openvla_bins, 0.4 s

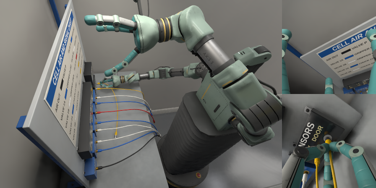R -312 -86 1142, -98 18 -10, 4 65 76, 0, tips 0 -6 145, 8 4 145, -8 4 146. L -104 -135 376, -97 21 -6, -20 -73 65, 142, tips 0 82 147, 71 -41 147, -71 -41 147. Base. Camera 1732, 8 -67 -74

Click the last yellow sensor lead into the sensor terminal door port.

123 129 126 126 127 129 92 128 128 128 128 128 128 128 128 128 128 128 128 128 128 128 255 128 128 128 128 128 128 128 128 128 128 128 128
